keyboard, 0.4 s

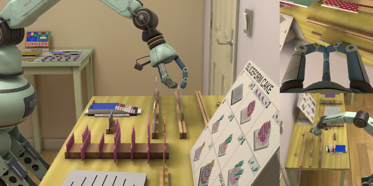R 116 335 1246, 39 85 -35, 47 14 87, 8, tips 0 -9 133, 8 4 133, -15 9 146. Base. Camera 463, -1 27 96, 100 2 0

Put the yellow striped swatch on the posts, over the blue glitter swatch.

> d5 f6 s3 i1 e1 l4
